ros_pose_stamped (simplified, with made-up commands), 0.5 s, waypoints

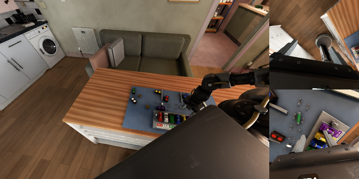R 237 -534 92, 0 0 -100, -100 -5 0, 61. L 463 432 568, 0 0 -100, 0 -100 0, 110. Base. Head -29 50. Camera 118 -37 740, 57 -31 -76, -48 -88 0
right_pose: {position: {x: 0.2371, y: -0.5341, z: 0.0916}, orientation: {x: -0.724, y: 0.690, z: 0.002, w: 0.001}}
right_gripper: {position: 0.0612}
left_pose: {position: {x: 0.4633, y: 0.4317, z: 0.5680}, orientation: {x: -1.000, y: 0.000, z: 0.000, w: 0.000}}
left_gripper: {position: 0.1100}
base: {forward: 0.0000, left: 0.0000, turn_left: 0.000}
head: {pan: -0.499, tilt: 0.870}

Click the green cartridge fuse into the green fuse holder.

right_pose: {position: {x: 0.2652, y: -0.5615, z: 0.0884}, orientation: {x: -0.888, y: 0.460, z: 0.001, w: 0.002}}
left_pose: {position: {x: 0.4632, y: 0.4317, z: 0.5680}, orientation: {x: -1.000, y: 0.000, z: 0.000, w: 0.000}}
